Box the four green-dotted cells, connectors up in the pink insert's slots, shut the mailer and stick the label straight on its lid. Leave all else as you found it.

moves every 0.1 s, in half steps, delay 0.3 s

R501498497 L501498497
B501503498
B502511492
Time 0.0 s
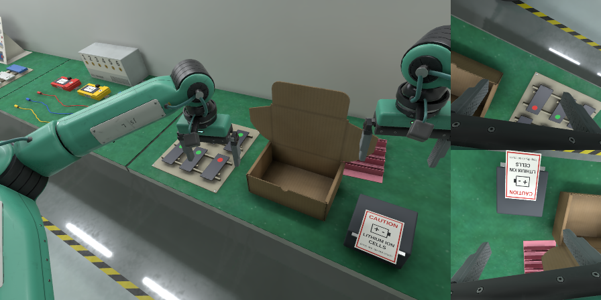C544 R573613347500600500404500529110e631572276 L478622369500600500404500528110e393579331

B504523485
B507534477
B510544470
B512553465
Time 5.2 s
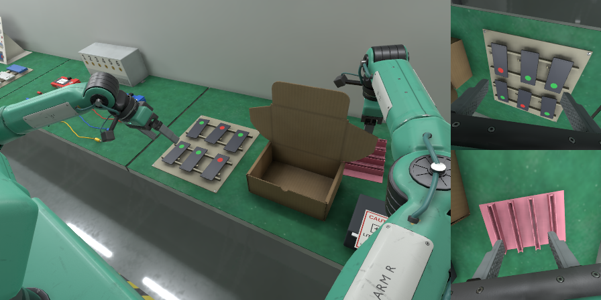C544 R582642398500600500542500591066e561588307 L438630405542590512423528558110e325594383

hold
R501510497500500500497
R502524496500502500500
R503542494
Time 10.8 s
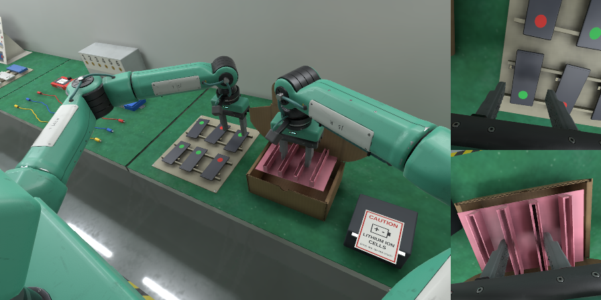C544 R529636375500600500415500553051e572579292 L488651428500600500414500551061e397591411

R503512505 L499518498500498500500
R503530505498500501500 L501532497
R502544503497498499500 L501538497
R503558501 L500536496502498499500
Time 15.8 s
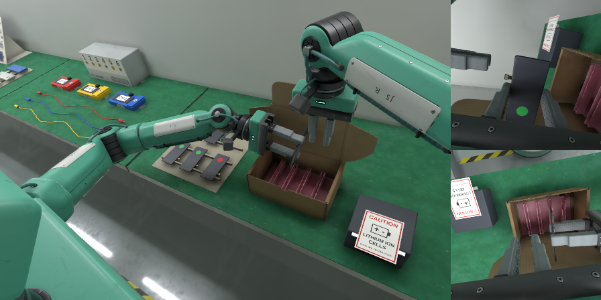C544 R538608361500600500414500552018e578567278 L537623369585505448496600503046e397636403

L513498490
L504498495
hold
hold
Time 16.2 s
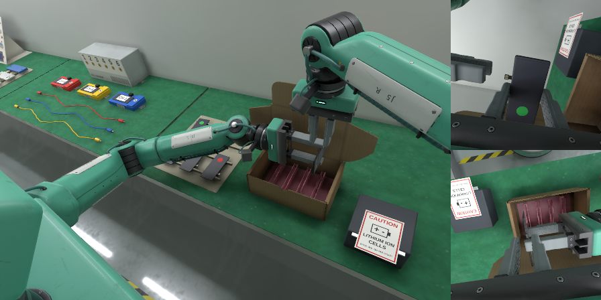C544 R538608361500600500414500552018e578567278 L543622366586500448500600500046e405642399

hold
hold
L497498499
R497500499
L497498499
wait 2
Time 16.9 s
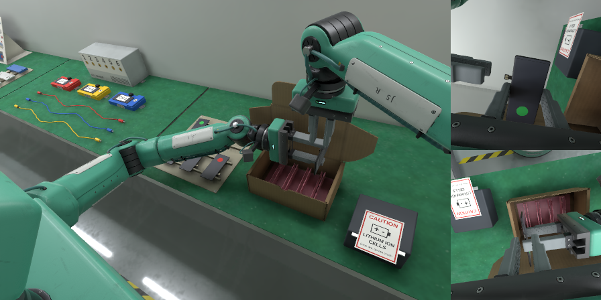C544 R538608361500600500414500552018e578567278 L543622366586500449500600500046e405642399

hold
R499506494
R496516489
R494530485e508512493
R494542485e509516492
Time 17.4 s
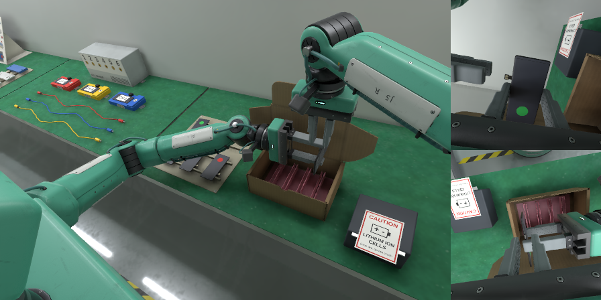C544 R538608361500600500414500552018e578567278 L543622366586500448500600500046e405642399

R496542489501500502500
R496538493
R498526497
R498514497
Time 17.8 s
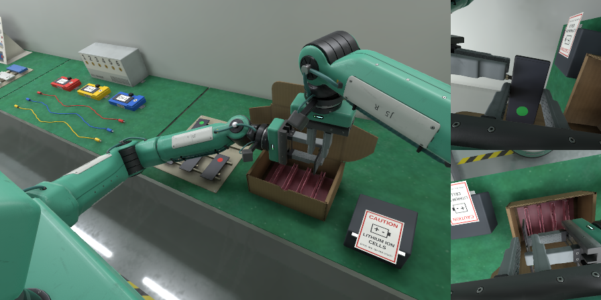C544 R537616358499600500414499552018e580570276 L543622366586500448500600500046e405642399

hold
R499498498500500500494
hold
R499498498500500500496
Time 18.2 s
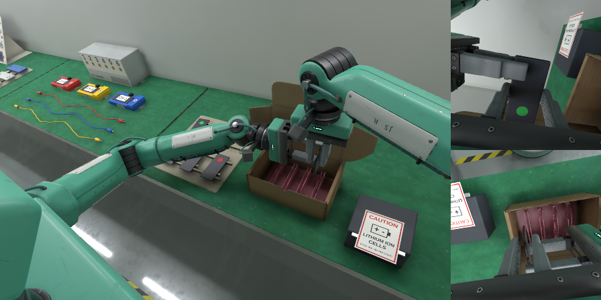C544 R537620358499600500414499552018e580572276 L543622366586500448500600500046e405642399

hold
R499498498500500500497
hold
L499498498500502500515
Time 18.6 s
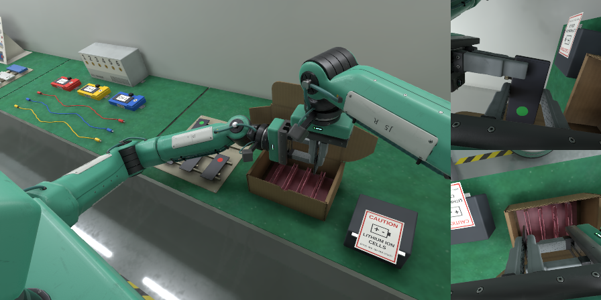C544 R537620358499600500414499552006e580572276 L543622366586500448500600500046e405642399

hold
hold
R499498498500500500504
L495498499
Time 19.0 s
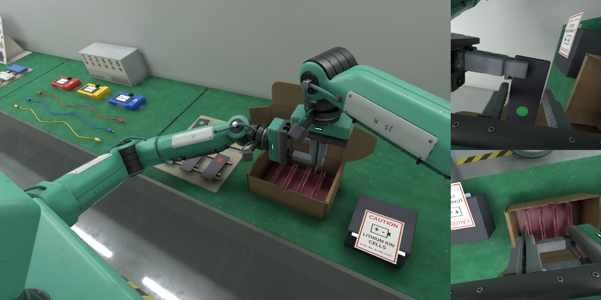C544 R537620358499600500414499552003e580572276 L543622366585500448500600500061e405642399

L485498506
L471498514
R497500499 L448500526503500505500
R497502499502500499500 L425502539509498511500e424464521
R498514501505500497500 L407506543516498523500e408426533
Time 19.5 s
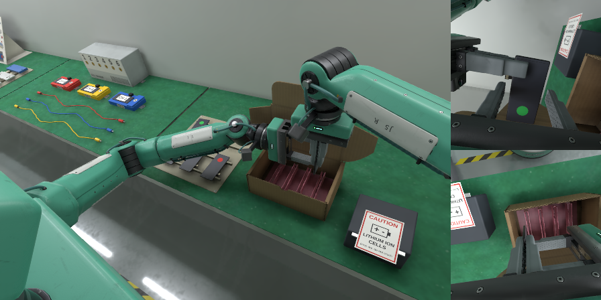C544 R537620358499600500414499552003e580572276 L541622367585500448500600500061e403642399

R499528503508500493500 L397512541521500536500
R500544504513502490500 L393512543526500545500
R500556504516500491500 L391514543529500550500
R502560503514500492500 L390516541530500552500
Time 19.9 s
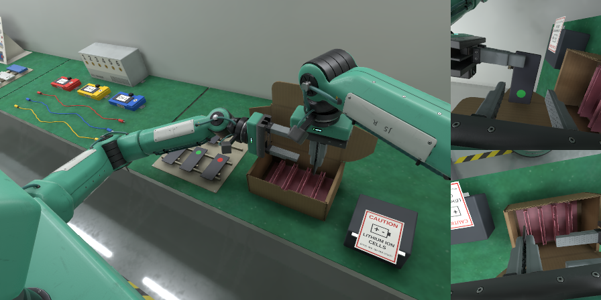C544 R537624359501600503414500552003e581574275 L522624376584519450484598510061e384628405

R502558503510500494500 L391516543529500550500
R501556502507500496500 L388518546530500552500e451430496
R499552498 L388522546530500552500e459438494
R499542498 L394532548530500552500e471454494
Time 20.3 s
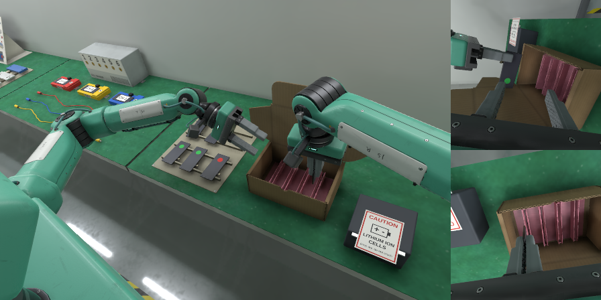C544 R538635360507599511415500552003e583579274 L502627384573553457454585526061e368609407

R501532497 L400544551530500552500e486468496
R501520497e497504506 L403554556530500552500e491478501
R501506497e498498504 L406560557530500552500e498484501
R499498498 L410558552529500550500
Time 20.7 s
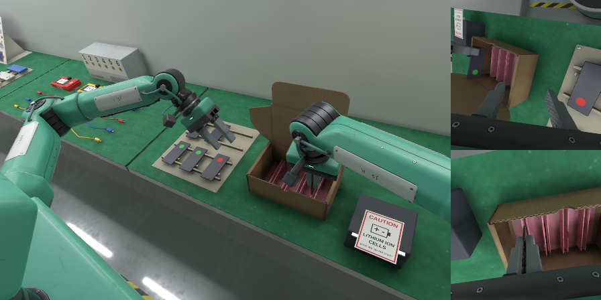C544 R538645360508599513415500552003e583584275 L479633395548583472428556541061e360598405

L417554548527500547500
L437540539521500536500
L460526526514500524500
L479512512508502514500
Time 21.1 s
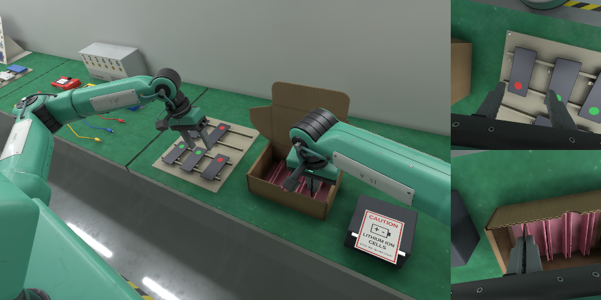C544 R538647360508599513415500552003e583584275 L459645407515598492414518548061e358596404

hold
hold
hold
hold
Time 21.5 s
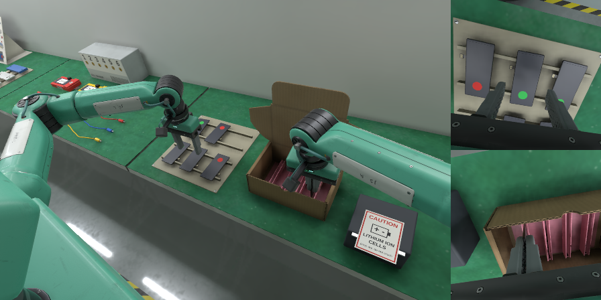C544 R538647360508599513415500552003e583584275 L451651412500600500413500549061e358596405

hold
L502498496
hold
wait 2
R501502497 L501510497
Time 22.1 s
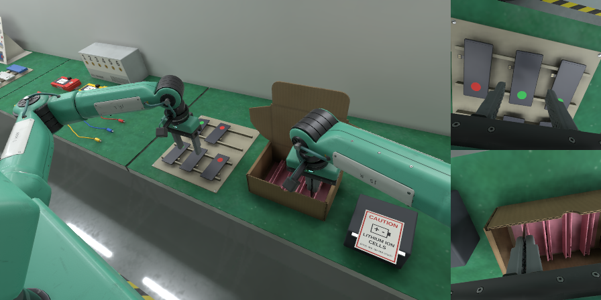C544 R538647360508599513415500552003e583584275 L452651411500600500413500550061e359596405

R501506497 L501524497
R501512497 L501536497500498500500
R501516497 L501540497
R501518497 L501538497
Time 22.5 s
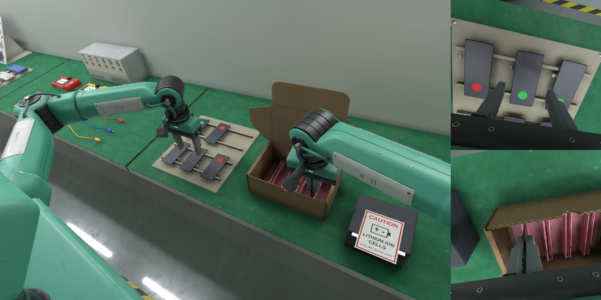C544 R538648360508599513415500552003e583584275 L452652411500600500413500550061e359597405

R500516496 L501528497
R497510495498500501500 L501516497
R496504493
R496500493495500503500
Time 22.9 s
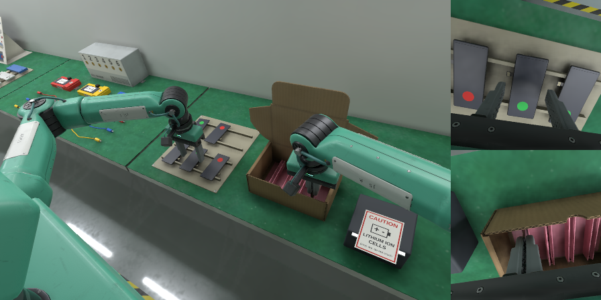C544 R538652360508599513415500552003e583586275 L452661411500600500413500549061e359600405

R499500494493500504500
R501502497490498506500
R500504500488500507500
R501506502488500507500
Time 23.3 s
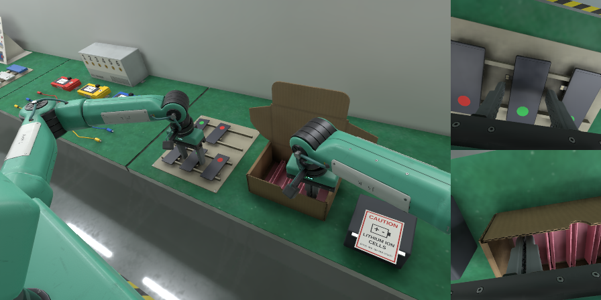C544 R537653359506599510415500552003e583587276 L452662411500600500413500549061e359601405

R503508501491500505500
R502508499495500503500
R501506497497500502500
hold
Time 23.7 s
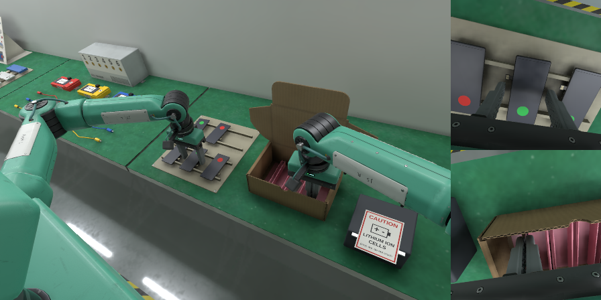C544 R538654360502600502414500552003e582588278 L452662411500600500413500549061e359601405

hold
hold
L499498498500500500494
hold
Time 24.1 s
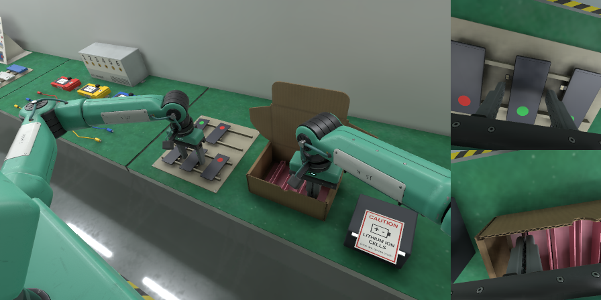C544 R538656360500600500414500552003e582589279 L452662411500600500413500549061e359601405

L499498498500500500494
L501498497500500500494
L501498497500500500494
L501498497500500500493
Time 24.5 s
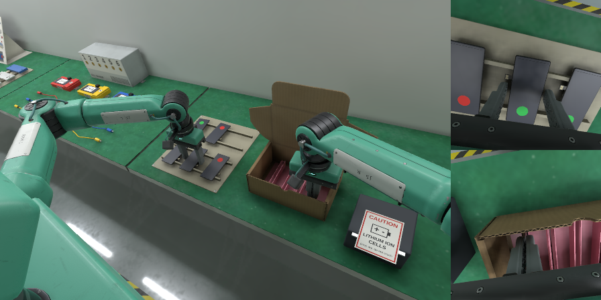C544 R538656360500600500414500552003e582589279 L452662411500600500413500549052e359601405

hold
hold
L499498498500500500496
hold
hold
L501498497
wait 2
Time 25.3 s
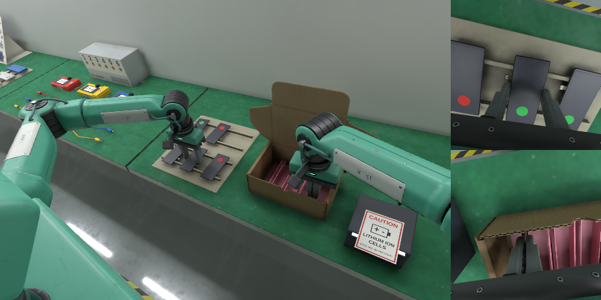C544 R538656360500600500414500552003e582589279 L452662411500600500413500549046e359601405

hold
R499498498500500500515
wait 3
R501490497 L501492497
R501476497 L501482497
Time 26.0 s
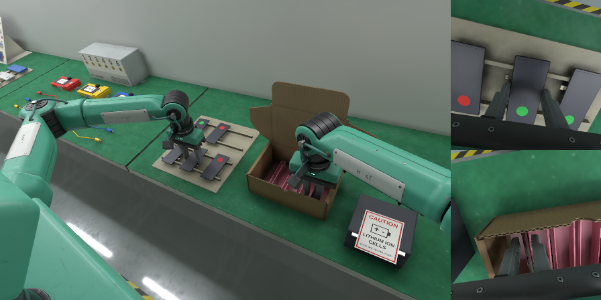C544 R538655360500600500414500552018e582589279 L452662411500600500413500549046e359601405

R499452498 L508466493500500496500e501484502
R497428499 L520450486496500489500
R493406504e491452505 L539434472488500479500
R486398508 L564426458481500467500
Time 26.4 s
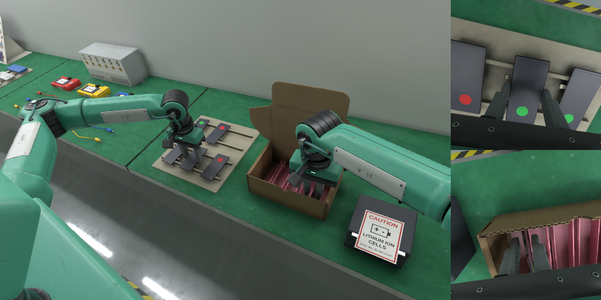C544 R538652360500600500414500552018e582587279 L452660411500600500413500549046e359599405

R479394512 L583422447475502457500
R478396513 L591424442473502453500
R477400516 L593426441472500452500
R476406514 L596432442471500450500
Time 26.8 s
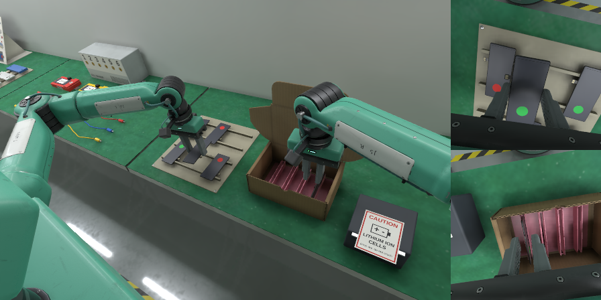C544 R535633361500600500414500551018e579576280 L463646405519598490415521548046e360597405

R480426509e477460516 L597446448471500450500
R487450505 L597464453471500450500
R495474503 L599476456471500450500e534550506
R500490500 L599482459471500450500e537560504
